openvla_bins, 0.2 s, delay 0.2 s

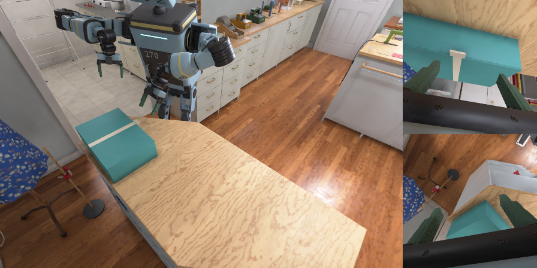R -522 -343 1159, -15 80 59, 95 -4 30, 100. L -281 -130 1033, -46 86 22, 69 51 -52, 100. Base. Camera 818, 0 -71 -70

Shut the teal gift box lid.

128 128 128 128 128 128 232 132 125 125 129 129 127 231 128 128 128
